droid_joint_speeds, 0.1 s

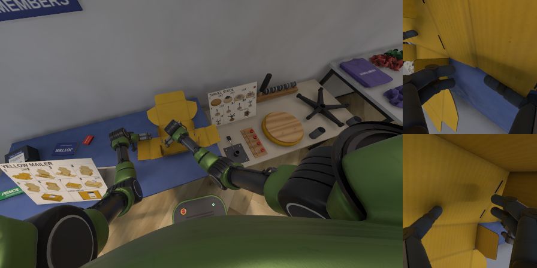R joints -32 20 67 -21 -76 -78, 552 87 37, 4 42 -90, -48 80 35, 81, tips 0 -55 143, 12 42 145, -12 42 144. L joints 15 17 65 6 -62 -106, 622 254 24, 28 -64 -72, 23 77 -60, 42, tips 0 30 129, 12 -29 130, -12 -29 130. Torso joints 695. Base. Camera 94 -13 903, 48 -10 -87, -20 -98 0

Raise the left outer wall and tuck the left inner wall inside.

[-0.03, -0.02, 0.00, -0.01, 0.02, -0.05, 0.35, 0.000, 0.026, 0.011, 0.000, 0.000, 0.000, 0.000, 0.000, 0.000, 0.02, -0.10, 0.15, -0.04, -0.07, 0.06, 0.66, 0.000, 0.000, 0.000, 0.000, 0.000, 0.000, 0.000, 0.000, 0.000, 0.000, 0.000, 0.000, 0.00]
